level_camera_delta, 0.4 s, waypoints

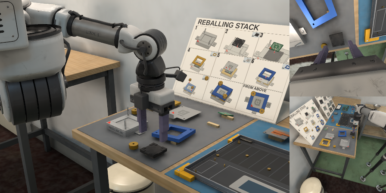R 1 405 846, -1 100 2, 68 2 -74, 65. Base. Camera 471, -2 34 94, 100 5 0

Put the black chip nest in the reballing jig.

R499542503497499499500 B500500500
